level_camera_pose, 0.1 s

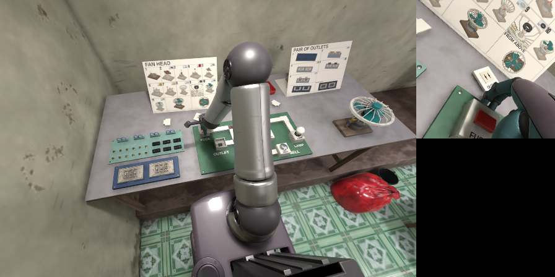R -24 735 554, 0 100 2, -19 -2 98, 51, tips 14 13 124, 25 78 125, 7 79 124, -10 43 56, -22 42 51. Base. Camera 1607, 0 83 55, 100 0 0
R494684388500600502481498598051t500500500i500500500m500500500r500500500l500500500 B500500500

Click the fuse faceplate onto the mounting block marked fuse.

R494683388500600500481500598036t507558474i496470492m498472491l500500501
